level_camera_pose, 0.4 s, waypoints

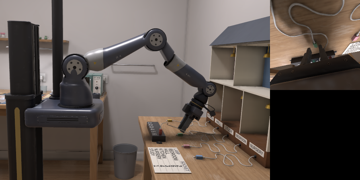R 234 343 1140, -49 87 -7, 15 0 -99, 28. Base. Camera 1158, 0 14 99, 100 -3 0
R558586535451587493515500401028 B500500500

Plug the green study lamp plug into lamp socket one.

R559590534450586492515500401028
